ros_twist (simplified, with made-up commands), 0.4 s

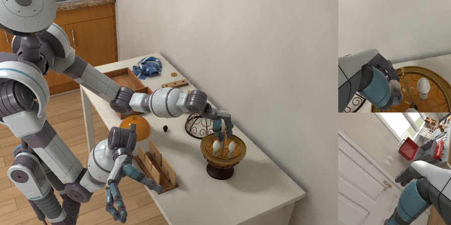R 489 -590 478, 69 -68 -25, -70 -72 0, 119, tips 21 -14 152, 30 130 154, 6 130 155. L 834 74 185, 19 -20 -96, -72 -69 0, 23, tips 22 -36 153, 33 -80 153, 8 -79 153. Base. Camera 558 -1369 1379, 1 80 -59, 100 1 2

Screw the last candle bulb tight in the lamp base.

right_twist: {linear: {x: 0.000, y: 0.000, z: 0.000}, angular: {x: 0.00, y: 0.00, z: 0.00}}
right_gripper: {position: 0.119}
right_thumb: {thumb_x: 0.000, thumb_y: 0.000, thumb_z: 0.000}
right_index: {index_x: 0.000, index_y: 0.000, index_z: 0.000}
right_middle: {middle_x: 0.000, middle_y: 0.000, middle_z: 0.000}
left_twist: {linear: {x: 0.000, y: 0.000, z: 0.001}, angular: {x: 0.01, y: -0.01, z: -1.82}}
left_gripper: {position: 0.008}
left_thumb: {thumb_x: 0.000, thumb_y: 0.000, thumb_z: 0.000}
left_index: {index_x: 0.000, index_y: 0.000, index_z: 0.000}
left_middle: {middle_x: 0.000, middle_y: 0.000, middle_z: 0.000}
cmd_vel: {linear: {x: 0.000, y: 0.000}, angular: {z: 0.000}}
